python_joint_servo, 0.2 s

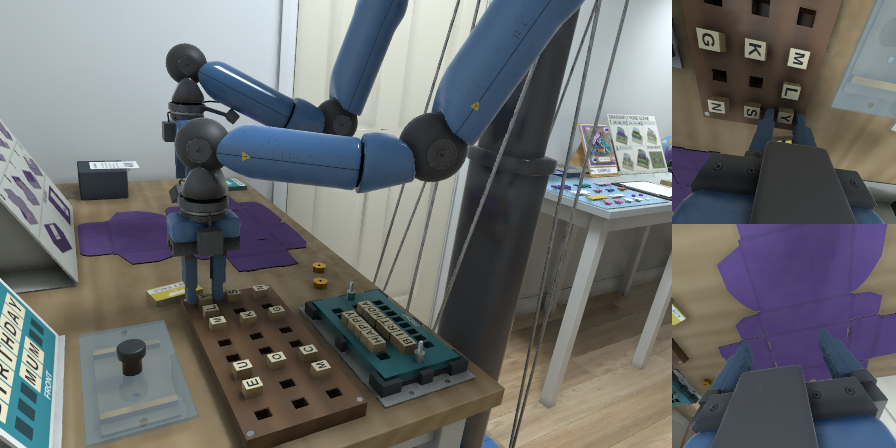R joints 10 9 104 0 -113 -10, 475 -283 111, 0 0 -100, 0 -100 0, 94. L joints -23 19 74 0 -93 114, 515 31 18, 0 0 -100, 100 2 0, 29. Torso joints 790. Base. Camera 663 676 369, -47 -82 -33, -88 46 9
right.servo_j([0.169, 0.161, 1.820, 0.001, -1.979, -0.169])
right.gripper.move(0.094)
left.servo_j([-0.402, 0.334, 1.283, -0.002, -1.619, 1.991])
left.gripper.move(0.029)
torso.move(0.790)
base.move(0.000, 0.000, 0.000)

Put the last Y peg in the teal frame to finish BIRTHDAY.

right.servo_j([0.169, 0.160, 1.820, 0.001, -1.979, -0.169])
left.servo_j([-0.402, 0.334, 1.274, -0.002, -1.608, 1.991])
